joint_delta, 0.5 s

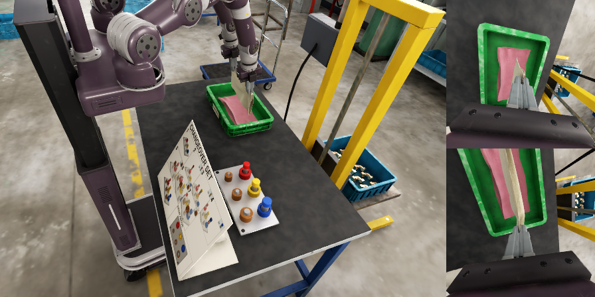R joints -18 71 -5 88 0 15 117, 547 -28 1012, 20 7 -98, 97 -15 19, 3. L joints -1 74 -9 85 1 18 -98, 581 181 1010, 19 -1 -98, 97 -14 19, 3. Torso joints 947. Base. Camera -57 -879 1660, 36 62 -70, 89 -45 5

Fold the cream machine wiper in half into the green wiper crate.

R483612456288318609663499 L524582471337555540440498 B500500500
